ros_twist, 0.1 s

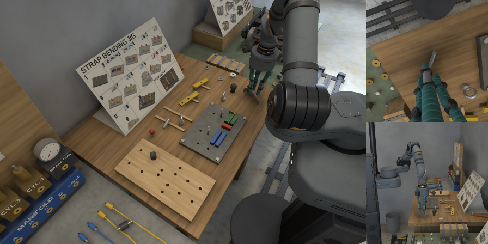R 298 -319 39, 0 0 -100, -19 98 1, 25. Base. Camera 298 487 741, 25 -58 -77, -93 -37 -2

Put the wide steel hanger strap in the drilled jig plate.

twist: {linear: {x: 0.000, y: -0.001, z: -0.028}, angular: {x: 0.00, y: 0.00, z: 0.00}}
gripper: {position: 0.025}
cmd_vel: {linear: {x: 0.000, y: 0.000}, angular: {z: 0.00}}
